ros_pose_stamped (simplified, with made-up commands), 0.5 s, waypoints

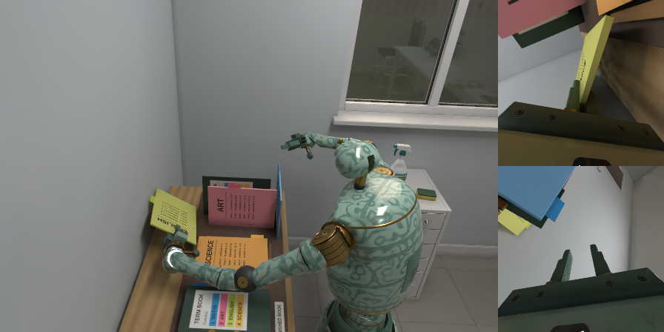R 575 -266 301, 9 97 21, -81 -5 59, 35. L 749 308 88, 66 -74 -11, 35 43 -83, 7. Base. Camera -207 1197 1193, 48 -70 -52, -82 -58 3
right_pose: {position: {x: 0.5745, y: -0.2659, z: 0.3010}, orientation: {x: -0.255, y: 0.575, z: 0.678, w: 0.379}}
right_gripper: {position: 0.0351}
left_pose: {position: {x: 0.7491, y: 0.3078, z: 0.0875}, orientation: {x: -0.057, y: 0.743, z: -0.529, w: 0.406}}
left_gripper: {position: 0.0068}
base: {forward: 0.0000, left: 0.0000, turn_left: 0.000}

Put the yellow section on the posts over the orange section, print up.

right_pose: {position: {x: 0.5742, y: -0.2660, z: 0.3011}, orientation: {x: -0.255, y: 0.575, z: 0.678, w: 0.380}}
left_pose: {position: {x: 0.6945, y: 0.3540, z: 0.2522}, orientation: {x: 0.033, y: 0.729, z: -0.483, w: 0.483}}
left_gripper: {position: 0.0000}
